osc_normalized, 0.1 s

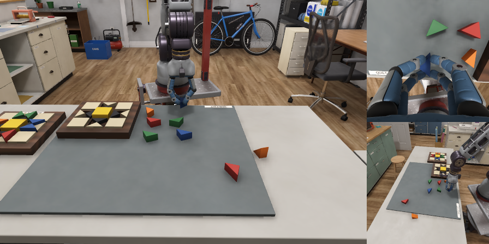R 631 -43 76, 0 0 -100, -19 -98 0, 6, tips 19 -11 146, 18 12 146, -18 11 147, -18 -12 146. Camera 1404 -242 443, -83 22 -50, 26 97 0

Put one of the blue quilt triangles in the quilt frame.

[0.009, -0.152, 0.031, -0.005, 0.003, 0.252, 1.00, 0.002, 0.011, 0.000, 0.000, -0.018, -0.007, 0.000, -0.013, -0.005, 0.000, 0.011, -0.006]
